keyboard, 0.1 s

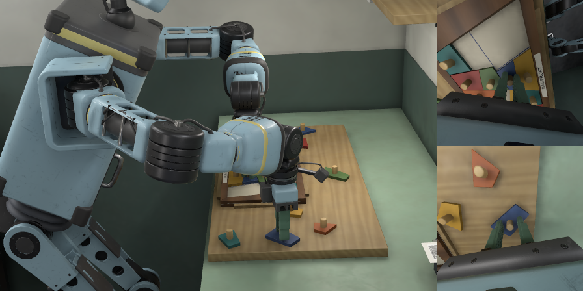R 96 757 1402, -1 100 0, 11 0 -99, 30. L 36 749 1704, 0 100 0, -82 0 57, 13. Base. Camera 799, -2 37 93, 100 6 0

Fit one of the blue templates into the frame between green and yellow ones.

R> x18 L> z10
